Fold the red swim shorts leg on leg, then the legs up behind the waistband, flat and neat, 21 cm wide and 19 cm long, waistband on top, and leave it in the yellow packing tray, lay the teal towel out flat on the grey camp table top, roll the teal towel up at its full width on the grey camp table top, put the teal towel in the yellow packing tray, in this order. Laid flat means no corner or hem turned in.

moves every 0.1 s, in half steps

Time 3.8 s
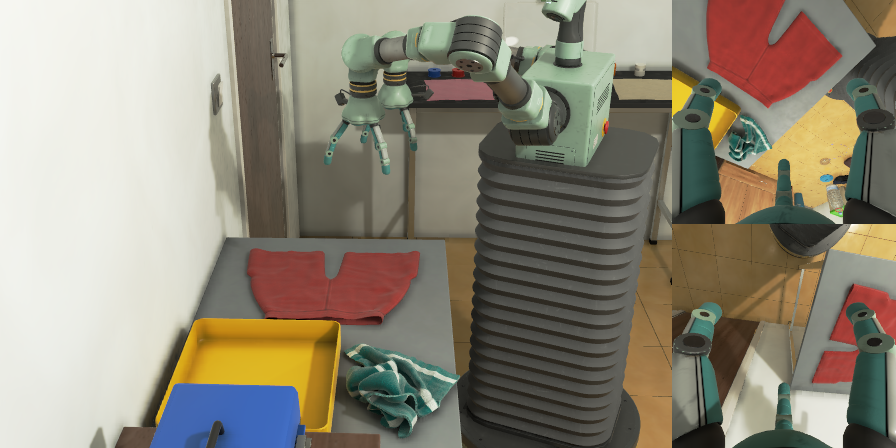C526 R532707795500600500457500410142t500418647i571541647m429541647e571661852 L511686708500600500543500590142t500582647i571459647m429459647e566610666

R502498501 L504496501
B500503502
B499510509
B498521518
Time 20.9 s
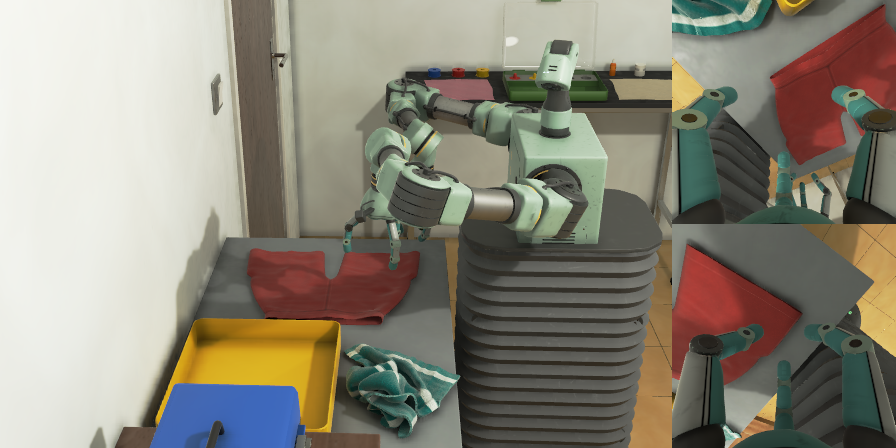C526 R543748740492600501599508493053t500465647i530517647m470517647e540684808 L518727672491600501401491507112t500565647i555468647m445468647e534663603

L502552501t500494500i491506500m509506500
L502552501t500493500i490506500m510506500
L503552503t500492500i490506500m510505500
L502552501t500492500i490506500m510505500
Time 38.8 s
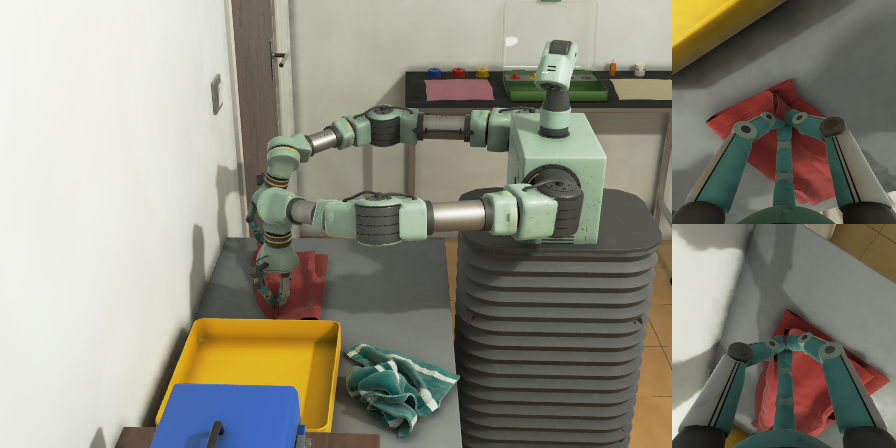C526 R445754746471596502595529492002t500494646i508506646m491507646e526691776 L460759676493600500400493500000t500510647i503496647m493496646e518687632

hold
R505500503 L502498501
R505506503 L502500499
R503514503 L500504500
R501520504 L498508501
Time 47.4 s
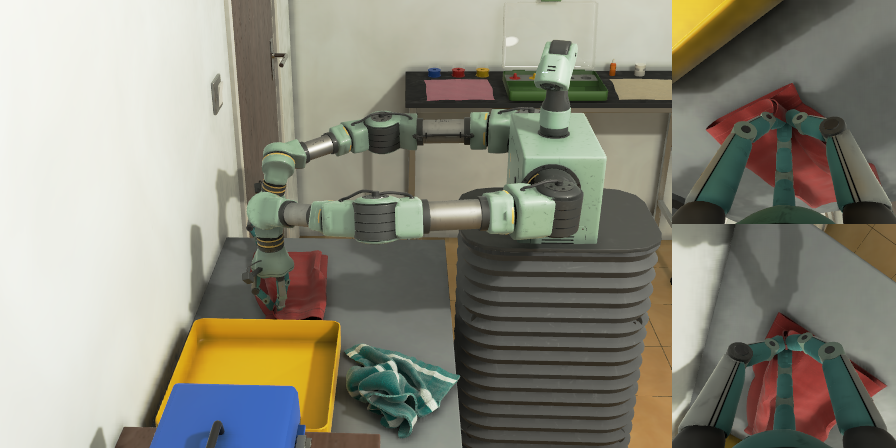C526 R445761747477597501597523493002t500494646i508506646m491507646e525694771 L459762676503600500400503504000t500510647i503496647m493496646e517689638

R480520503 L492510502501500496500
R488516501502500506500 L496508501
hold
hold
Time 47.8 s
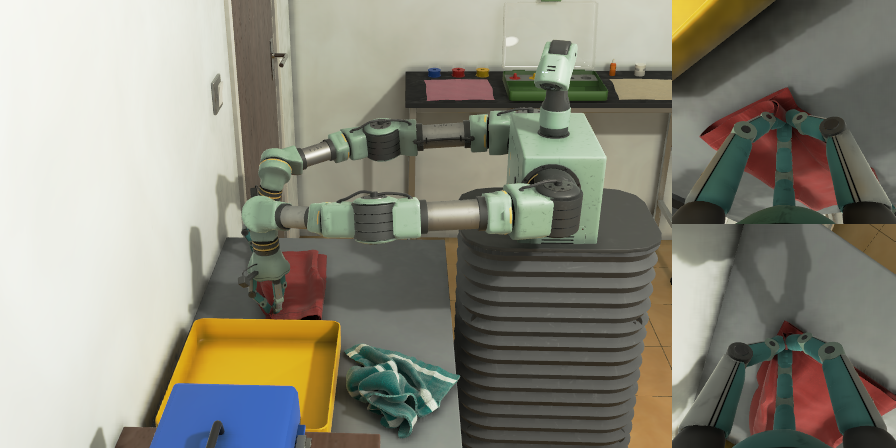C526 R442764747474597502596526493002t500495646i508506646m491507646e525697767 L457764676505600500400505504000t500510647i503496647m493496646e517691642

L504498499
hold
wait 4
L506496498
hold
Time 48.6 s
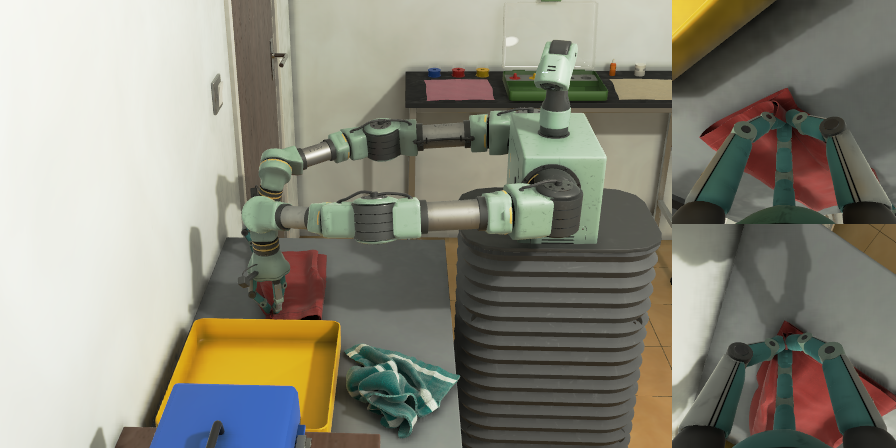C526 R442764747474597502596526493002t500495646i508506646m491507646e525697767 L457764676504600500400504504000t500510647i503496647m493496646e517692642

hold
hold
Rt500526481i468480471m532480470 L502498499i467521466
R504496501499500502500t500517488i477485481m524485480 L498498501499500502500t500480487i477516478m524513480
R502496501499500504500t500497497i496496495m505496494 L494498502500500506500t500499496i499503494m503502494
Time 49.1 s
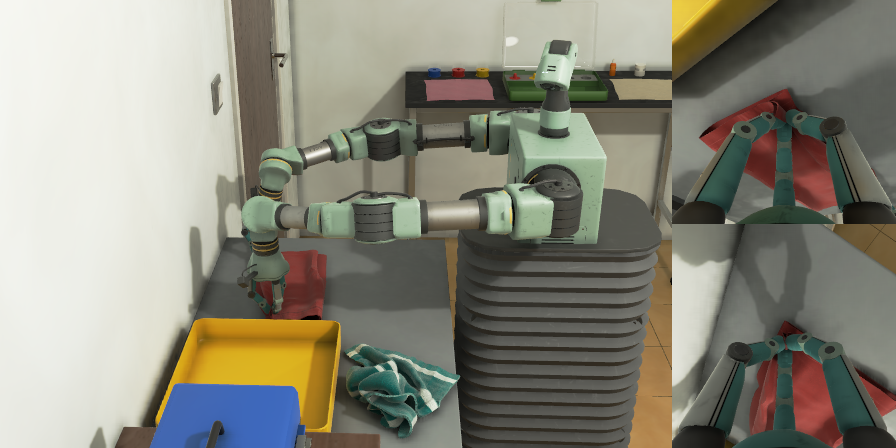C526 R442764747474596502596526493002t500494646i508506646m491507646e525697767 L457764675504600500400504504000t500510647i503496647m493496646e517692642

R501496502500500508500t500483501i511505501m490504500 L490496501499500511500t500512500i516493500m488493500
R494496502501502510500t500481501i514507501m487507501 L487496499499500511500t500514501i519492501m485491501
R490496501501500510500t500482502i515509502m484509503 L484496500501500512500t500515502i520491502m484490503
R486496502501500510500t500493501i507505501m492504501 L484496502501500512500t500506501i510495501m492495502
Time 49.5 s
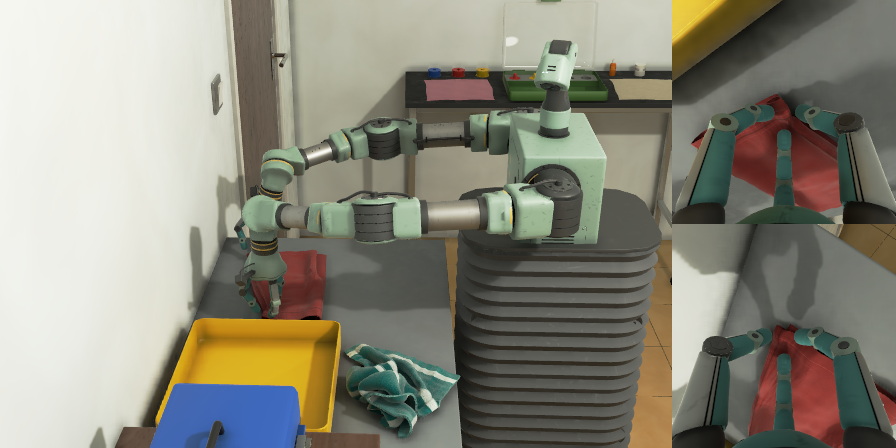C526 R440763748469595502595531493030t500476646i520511646m481511646e525697769 L454764676498600500400498504029t500524647i519489646m481489646e517692642

R484496500501500512500t500499500i502501500m498501500 L482498503501500512500t500501500i503499500m498499500
R482494503501500512500t500503500 L484496500501500512500i499500500
R482490503499500513500t500502500i499499500 L482494501501500512500
R486486502499500513500 L485490500501500510500t500499500m501500500
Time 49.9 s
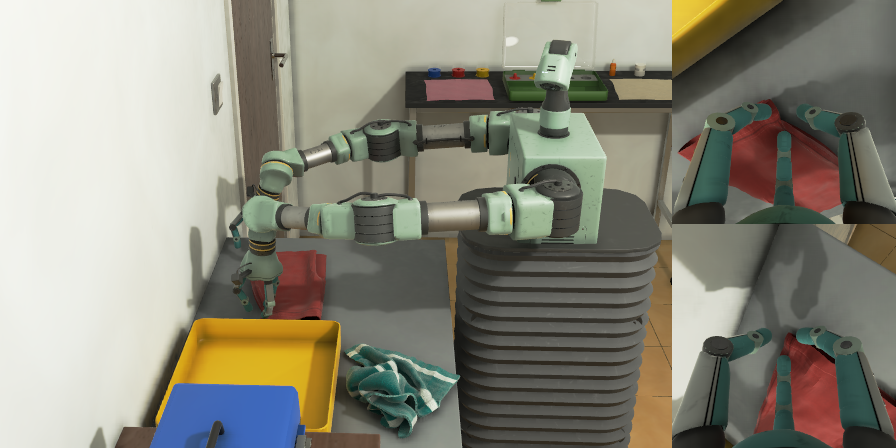C526 R435763748462592502592538493033t500476647i522512646m478512646e525698768 L449763676490600501401490504034t500525647i522487646m478488646e517692641

R490484501501500510500 L488486501501500510500
R496482501 L494484502
R501480502 L500482500
R504480501 L504482499
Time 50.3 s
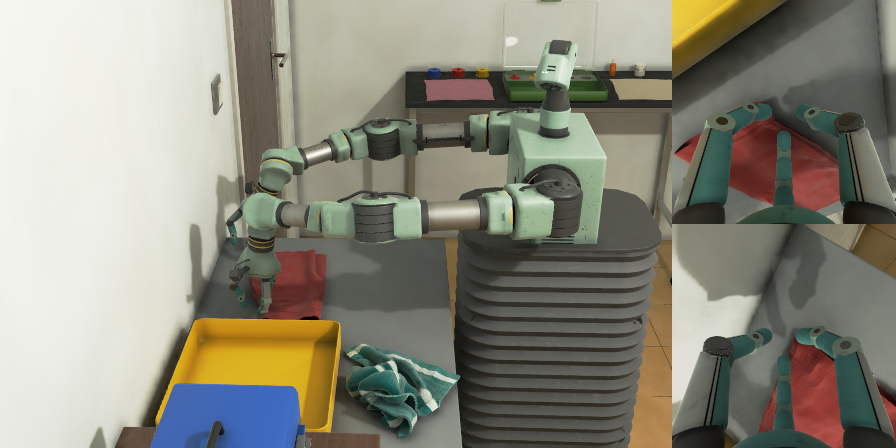C526 R433760748459591503591541493033t500476647i521512646m478512646e525697768 L448761676487599501401487504033t500524647i521487646m479488647e517691641

R506480500 L504480499
R506480500499500498500 L504480501
R508478500 L506480500
R508478500 L508478500
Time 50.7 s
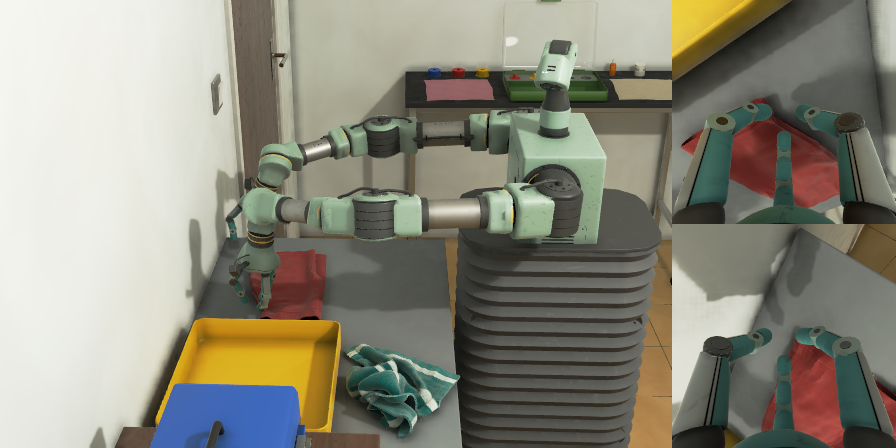C526 R433757748460591503591541493033t500476647i521512646m478512646e525696768 L448758676487599501401487504033t500524647i521487646m479488647e517689640

R510476499499500498500 L508476498
R513476501 L508474498
R515476500499500498500 L508474500
R515476500499500498500 L511474501
